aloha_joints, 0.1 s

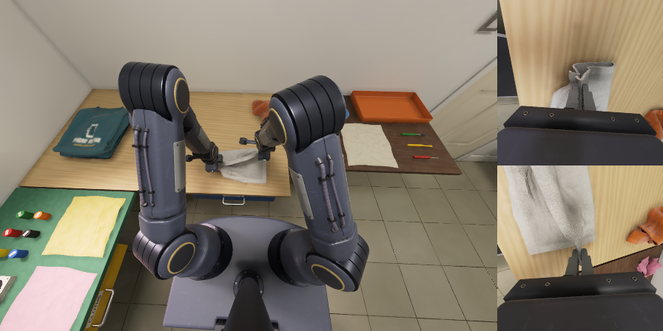R joints -50 54 -34 108 -1 13 117, 489 -40 887, 37 0 -93, 93 1 37, 5. L joints -24 48 -29 121 -1 -1 -80, 444 182 831, 29 0 -96, 95 8 29, 6. Torso joints 548. Base. Head 3 60. Camera 39 4 1545, 49 2 -87, 5 -100 0
[-0.426, 0.846, -0.507, 2.107, -0.024, -0.015, -1.399, 0.06, -0.870, 0.948, -0.600, 1.892, -0.012, 0.218, 2.037, 0.04, 0.548, 0.000, 0.000, 0.000, 0.051, 1.052]

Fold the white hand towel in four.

[-0.426, 0.872, -0.509, 2.154, -0.020, -0.127, -1.393, 0.07, -0.909, 0.981, -0.622, 1.977, 0.004, 0.082, 2.061, 0.00, 0.548, 0.000, 0.000, 0.000, 0.054, 1.052]
